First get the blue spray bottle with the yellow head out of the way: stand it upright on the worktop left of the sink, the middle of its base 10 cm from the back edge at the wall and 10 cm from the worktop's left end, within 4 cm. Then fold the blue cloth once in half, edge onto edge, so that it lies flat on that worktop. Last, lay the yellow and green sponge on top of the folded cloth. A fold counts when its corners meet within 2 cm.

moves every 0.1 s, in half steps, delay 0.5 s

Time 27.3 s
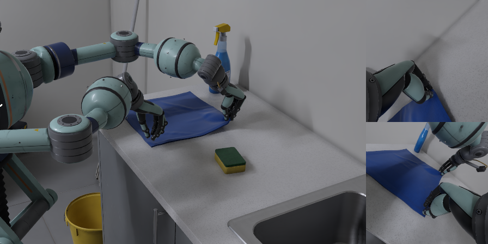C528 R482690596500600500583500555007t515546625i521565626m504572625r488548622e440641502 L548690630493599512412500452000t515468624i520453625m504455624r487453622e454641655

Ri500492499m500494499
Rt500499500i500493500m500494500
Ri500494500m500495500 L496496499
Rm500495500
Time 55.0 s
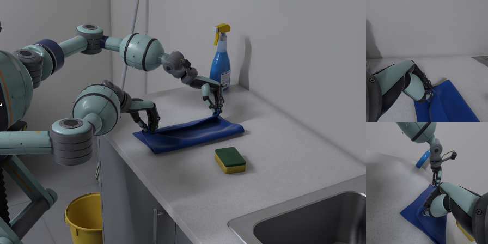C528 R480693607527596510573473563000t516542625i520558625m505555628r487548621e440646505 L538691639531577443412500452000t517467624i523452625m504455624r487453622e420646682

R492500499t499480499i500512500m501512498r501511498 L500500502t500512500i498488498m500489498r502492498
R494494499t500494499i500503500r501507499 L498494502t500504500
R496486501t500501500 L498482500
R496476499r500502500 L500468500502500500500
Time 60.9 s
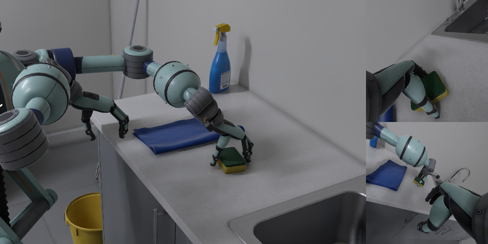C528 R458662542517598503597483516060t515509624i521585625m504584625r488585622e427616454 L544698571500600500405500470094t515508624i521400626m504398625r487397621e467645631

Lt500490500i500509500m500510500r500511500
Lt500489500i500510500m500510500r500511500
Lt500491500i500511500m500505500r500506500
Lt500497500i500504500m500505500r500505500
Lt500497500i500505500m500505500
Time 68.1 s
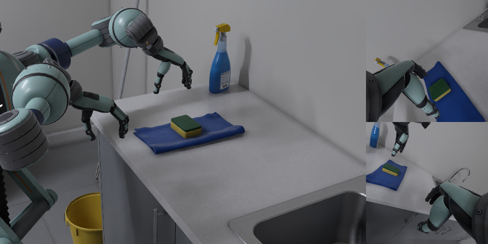C528 R458662542517598503597483516060t515509624i521585625m504584625r488585622e427616454 L499658610500600500412500453092t515507624i521400625m504399625r487399621e438634670

hold
hold
hold
hold
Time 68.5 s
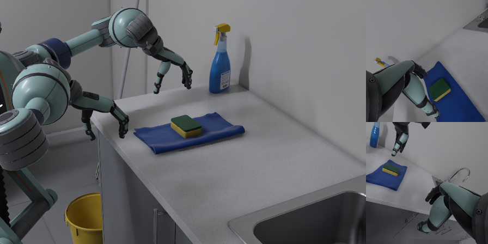C528 R458662542517598503597483516060t515509624i521585625m504584625r488585622e427616454 L499658610500600500412500453092t515507624i521400625m504399625r487399621e438634670

done
